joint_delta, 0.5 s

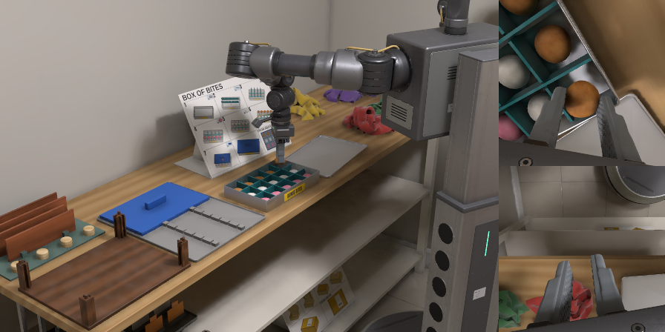R joints 139 42 -122 137 -67 26 142, 381 -279 317, 1 0 -100, -62 78 0, 20. L joints 93 46 -117 111 -66 -7 42, 458 331 62, 0 0 -100, 94 -35 0, 32. Torso joints 762. Camera -1438 1388 991, 82 -41 -41, -45 -89 -1

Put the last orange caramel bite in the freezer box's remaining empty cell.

R500500500500500500499500 L487499498497508489497499
